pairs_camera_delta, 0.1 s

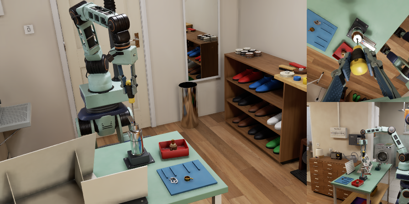R -101 -56 1441, 12 89 43, -91 -7 41, 31. Base. Camera 838, -8 -92 -37

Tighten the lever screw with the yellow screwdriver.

position x=-1 y=+4 z=+3 rotation rx=+2.8 ry=+25.8 rz=+10.6 grip=-8 | base forward=+0 left=+0 turn_left=+0.0
